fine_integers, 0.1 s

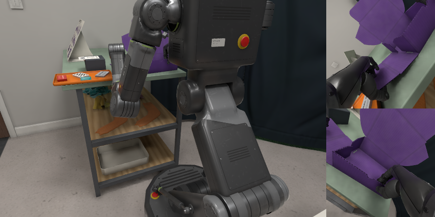R 474 -36 881, 6 1 -100, 99 15 6, 0, tips 15 39 124, 25 51 126, 6 51 125, -10 43 56, -22 41 51. L 483 251 851, 44 4 -89, -85 32 -41, 29, tips 18 -16 107, 16 -77 108, 6 -44 74, -10 -40 66, -21 -39 60. Base. Camera -611 444 1148, 83 -35 -44, -38 -93 2
47421,-3577,88093,20283,23490,801,0,1516,3924,12393,2521,5079,12589,628,5089,12485,-1043,4320,5574,-2194,4149,5108,48324,25138,85107,-15974,22102,-3338,2948,1836,-1593,10690,1611,-7722,10780,607,-4361,7449,-1017,-3987,6619,-2117,-3895,5956,0,0,0

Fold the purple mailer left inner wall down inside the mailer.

47347,-3645,87522,20295,23535,664,44,2034,7249,10686,1811,3271,11676,484,3799,11759,-1019,4267,5577,-2151,4145,5105,48397,24091,87427,-14980,23029,-3379,2859,1736,-1593,10590,1613,-7727,10776,606,-4366,7484,-1030,-4067,6585,-2083,-3905,5916,-3,-1,2
